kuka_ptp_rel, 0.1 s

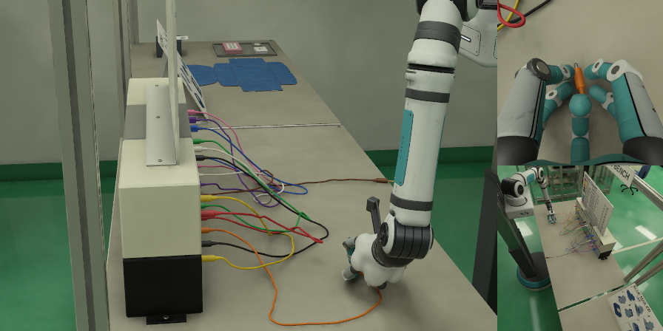R joints -54 89 78 -33 60 -45, 353 202 14, 3 -76 -65, -61 50 -61, 28, tips 0 -24 147, 23 -8 147, 13 16 142, 13 -17 93, -15 -7 146. Torso joints 970. Base. Camera 748 1464 716, -12 -93 -35, -99 13 0

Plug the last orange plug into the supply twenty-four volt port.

PTP_REL {A1 -0.97, A2 -0.58, A3 1.74, A4 -2.43, A5 -1.20, A6 0.47}
SET_little({little_x -2.7, little_y -0.2, little_z -0.3})
